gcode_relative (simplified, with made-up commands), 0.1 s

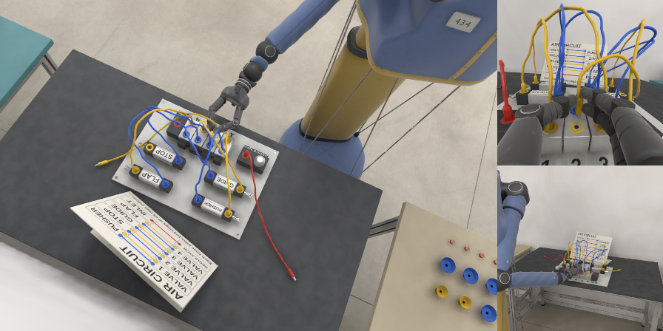R 265 -646 110, 90 -43 -9, -43 -90 2, 4, tips 0 -16 175, 15 8 179, -15 13 178. Base. Camera 803 -603 1251, -33 7 -94, -8 99 10

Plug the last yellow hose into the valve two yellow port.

G91 G1 X-0.2 Y0.2 Z-1.4 A-0.2 B-0.2 C0.0 S0.0
